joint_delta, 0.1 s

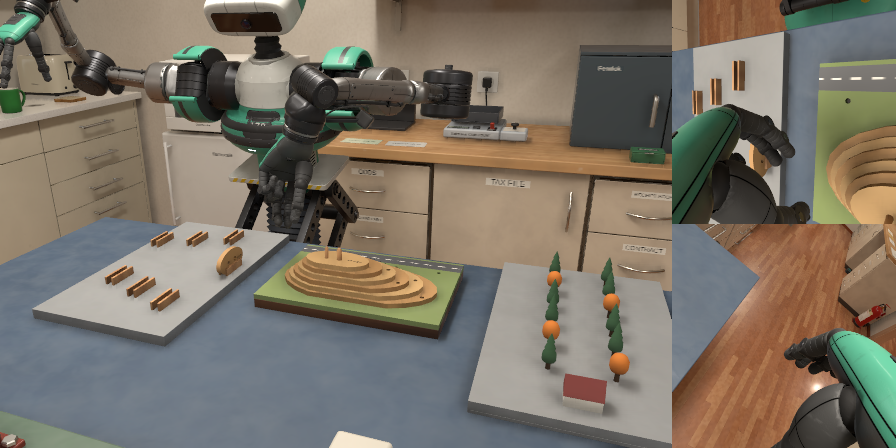R joints 120 86 -65 110 -89 97 -156, 431 -392 323, 0 -1 -100, 100 0 0, 96, tips 15 -12 123, 21 106 124, 4 106 125, -13 107 122, -28 104 102. L joints 107 61 -87 95 -71 85 73, 537 264 122, 50 8 -86, 61 68 41, 42, tips 15 -19 124, 24 -75 126, 7 -76 125, -10 -40 66, -21 -39 60. Torso joints 199. Base. Camera 1371 673 453, -87 -34 -35, -36 93 -2

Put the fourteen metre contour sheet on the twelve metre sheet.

L477465509441566485577499t500500500i500499500m499499500r500500500l501500500 B500500500
